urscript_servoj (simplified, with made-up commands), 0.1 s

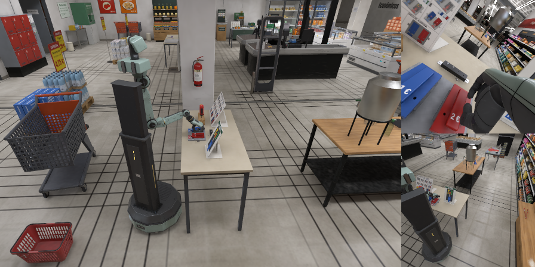R joints 44 -2 103 -16 -68 27, 407 -362 932, 0 0 -100, 36 -93 0, 5, tips 22 39 129, 24 74 131, 8 52 89, -13 48 80. Torso joints 823. Base. Camera -1429 -1126 2133, 79 32 -52, 37 -93 0
servoj([0.7660, -0.0294, 1.8034, -0.2782, -1.1895, 0.4661])
rq_move(244)
set_thumb([0.022, 0.039, 0.129])
set_index([0.024, 0.074, 0.131])
set_middle([0.008, 0.052, 0.089])
set_ring([-0.013, 0.048, 0.080])
set_torso([0.823])
set_base([0.000, 0.000, 0.0000])

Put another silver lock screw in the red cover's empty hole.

servoj([0.7474, 0.0741, 1.6873, -0.3012, -1.1870, 0.5088])
set_index([0.024, 0.074, 0.130])
set_middle([0.007, 0.052, 0.089])
set_ring([-0.013, 0.048, 0.079])
set_base([0.000, 0.000, 0.0001])
